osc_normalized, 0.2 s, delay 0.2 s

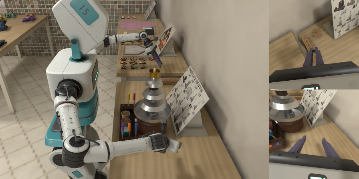R 530 -265 136, 38 66 -64, 87 -50 0, 74. L 565 533 191, 53 -17 -83, -38 -92 -6, 12. Base. Camera 336 -1056 910, 1 86 -51, 100 -2 0

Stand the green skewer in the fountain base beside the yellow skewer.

[0.000, 0.000, 0.000, 0.000, 0.000, 0.000, -0.16, -0.190, -0.230, 0.076, 0.001, 0.019, -0.214, 1.00, 0.000, 0.000, 0.000]
